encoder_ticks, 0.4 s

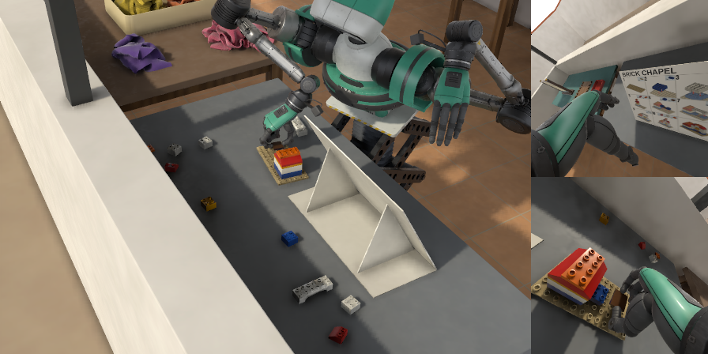R joints 140 25 -118 138 -106 88 -42, 405 -70 34, 0 -2 -100, 89 -46 1, 16, tips 17 25 107, 17 67 108, 7 45 63, -10 43 55, -22 42 50. L joints 53 93 20 116 87 -114 43, 390 423 337, 0 0 -100, -91 -42 0, 96, tips 15 12 123, 21 -106 124, 4 -106 125, -13 -107 122, -28 -104 102. Torso joints 111. Base. Camera 1584 971 1189, -57 -53 -63, -68 73 0
3646,2331,706,3617,845,3044,1565,16,17,25,107,17,67,108,7,45,63,-10,43,55,-22,42,50,2652,3101,2278,3365,3043,755,2540,96,15,12,123,21,-106,124,4,-106,125,-13,-107,122,-28,-104,102,111,0,0,2048

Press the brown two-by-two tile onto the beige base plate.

3638,2325,700,3616,835,3041,1570,1,18,37,102,19,54,103,7,45,63,-10,44,55,-22,42,50,2652,3101,2278,3365,3043,755,2540,96,15,12,123,21,-106,124,4,-106,125,-13,-107,122,-28,-104,102,111,0,0,2048
